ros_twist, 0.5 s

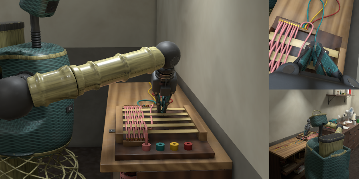R 675 -188 62, -16 45 -88, 94 34 1, 6. Base. Camera 925 -1334 432, -28 92 -26, 96 29 0

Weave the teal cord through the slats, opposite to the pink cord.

twist: {linear: {x: 0.000, y: -0.001, z: 0.005}, angular: {x: -0.45, y: -0.16, z: 0.00}}
gripper: {position: 0.004}
cmd_vel: {linear: {x: 0.000, y: 0.000}, angular: {z: 0.000}}
